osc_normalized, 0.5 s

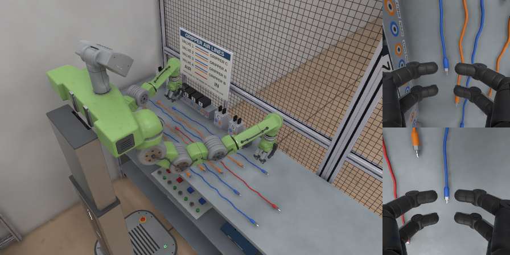R 636 -388 97, -1 0 -100, 100 1 -1, 21, tips 18 -19 130, 18 19 131, -18 19 131, -18 -19 131. L 612 304 97, 0 0 -100, -100 0 0, 21, tips 18 18 130, 18 -19 131, -18 -19 131, -18 19 131. Base. Camera -300 -864 1217, 49 54 -68, 75 -67 1

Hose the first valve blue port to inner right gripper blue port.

[0.002, 0.002, -0.285, 0.011, -0.008, -0.014, 0.66, 0.000, 0.000, 0.000, 0.000, 0.000, 0.000, 0.000, 0.000, 0.000, 0.000, 0.000, 0.000, 0.007, -0.007, -0.287, -0.012, -0.001, 0.149, 0.66, 0.000, 0.000, 0.000, 0.000, 0.000, 0.000, 0.000, 0.000, 0.000, 0.000, 0.000, 0.000, 0.000, 0.000, 0.000]
